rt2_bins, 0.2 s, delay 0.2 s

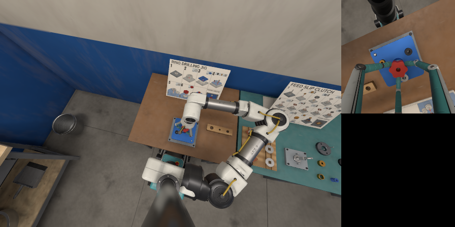R 320 -16 109, 0 0 -100, 75 66 0, 42, tips 0 -27 198, 24 13 199, -23 15 199. Base. Camera 85 11 955, 34 11 -93, 30 -95 0

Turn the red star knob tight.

0 128 128 128 129 128 46 216 128 128 128 128 128 128 128 128 128 128 128 128
